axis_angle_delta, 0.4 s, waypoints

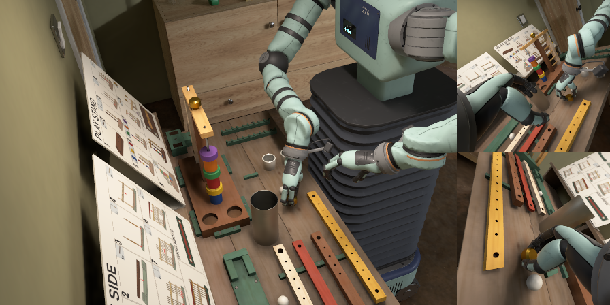R 354 195 23, -1 0 -100, 71 70 -1, 20, tips 13 22 104, 18 54 105, 3 56 105. L 293 331 202, 9 -34 -93, -87 43 -24, 46, tips 12 -10 104, 18 -69 105, 3 -69 105. Base. Camera 691 941 882, -18 -75 -64, -95 30 -9

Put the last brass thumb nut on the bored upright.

right position: 0.0 0.0 1.2; gripper: 0.0; thumb: 0.0 0.9 -0.2; index: -0.1 -0.8 -0.2; middle: 0.0 -0.6 -0.2
left gripper: 4.7; thumb: 0.0 0.0 0.0; index: 0.0 0.0 0.0; middle: 0.0 0.0 0.0
base: 0.0 0.0 0.0
